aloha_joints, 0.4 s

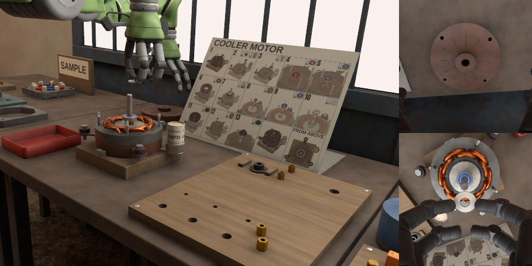R joints -37 -25 89 46 56 -143 9, 399 37 158, 0 0 -100, 11 99 0, 22, tips 19 -19 131, 18 19 131, -18 14 128, -18 -13 128. L joints 15 34 22 43 138 122 45, 623 341 81, 0 0 -100, -20 98 0, 126, tips 19 90 137, 18 -90 137, -18 -90 136, -18 90 136. Torso joints 723. Base. Camera 40 -710 307, 54 78 -30, 83 -55 6
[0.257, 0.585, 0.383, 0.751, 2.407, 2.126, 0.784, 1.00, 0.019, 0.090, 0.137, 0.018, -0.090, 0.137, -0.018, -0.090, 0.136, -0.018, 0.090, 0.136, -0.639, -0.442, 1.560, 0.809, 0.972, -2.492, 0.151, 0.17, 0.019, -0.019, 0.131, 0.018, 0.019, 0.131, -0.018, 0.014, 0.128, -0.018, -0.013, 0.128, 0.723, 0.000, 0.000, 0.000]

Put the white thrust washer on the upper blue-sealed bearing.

[0.257, 0.586, 0.382, 0.750, 2.408, 2.125, 0.784, 1.00, 0.018, 0.090, 0.136, 0.018, -0.090, 0.136, -0.018, -0.090, 0.136, -0.018, 0.090, 0.136, -0.650, -0.490, 1.500, 0.883, 0.920, -2.413, 0.106, 0.06, 0.019, -0.015, 0.129, 0.018, 0.013, 0.128, -0.018, 0.014, 0.128, -0.018, -0.014, 0.129, 0.723, 0.000, 0.000, 0.000]
